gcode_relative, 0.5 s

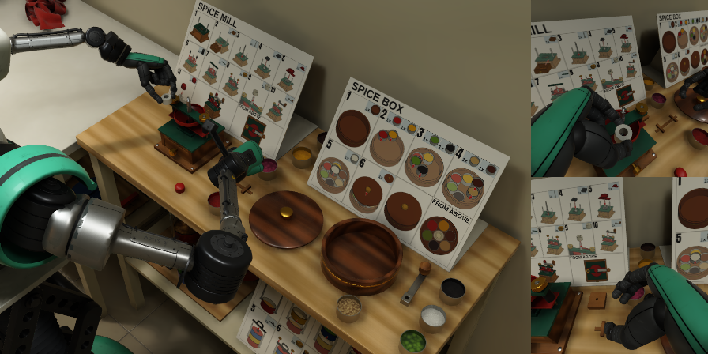R 545 -118 125, 17 66 -73, 97 -25 1, 34, tips 15 22 124, 24 71 126, 7 71 125, -10 40 66, -21 39 59. L 547 120 184, -17 -64 -75, -95 31 -4, 10, tips 15 -30 124, 15 -65 125, 6 -45 62, -10 -42 56, -22 -42 51. Base. Camera -247 -918 1231, 52 46 -72, 66 -75 0

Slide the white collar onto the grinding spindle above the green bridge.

T1 G91 G1 X0.0 Y0.0 Z0.0 A0.0 B0.0 C0.0 S33.8
T2 G91 G1 X37.3 Y-29.7 Z8.5 A0.3 B-0.6 C-1.4 S0.0
